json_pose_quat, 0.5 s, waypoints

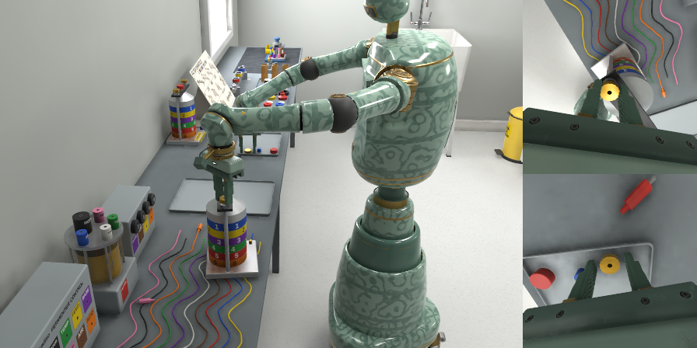R 567 -264 19, 0 1 -100, 99 12 0, 42. L 503 566 255, -1 1 -100, 78 -62 -2, 25. Base. Camera 258 1730 920, 11 -89 -45, -99 -12 -1
{"right": {"position": [0.567, -0.264, 0.019], "rotation": [0.003, -0.662, -0.749, -0.005], "gripper": 0.042}, "left": {"position": [0.503, 0.566, 0.255], "rotation": [0.010, -0.901, -0.434, 0.004], "gripper": 0.025}, "base": [0.000, 0.000, 0.000]}

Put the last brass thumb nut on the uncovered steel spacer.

{"right": {"position": [0.567, -0.264, 0.018], "rotation": [0.001, -0.665, -0.747, -0.007]}, "left": {"position": [0.504, 0.564, 0.255], "rotation": [0.004, -0.994, 0.107, 0.014], "gripper": 0.000}}
